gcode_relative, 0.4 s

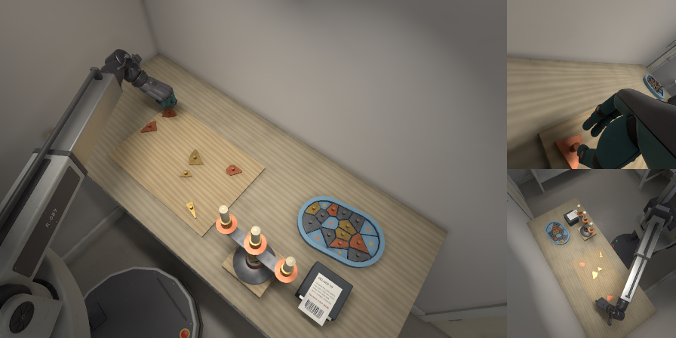R 696 443 70, 1 0 -100, 63 -78 0, 20, tips 15 30 122, 24 65 123, 6 65 123, -9 31 78, -18 32 70. Base. Camera 417 -378 971, 33 36 -87, 75 -66 1

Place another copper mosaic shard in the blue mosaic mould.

G91 G1 X-0.1 Y-0.2 Z-4.3
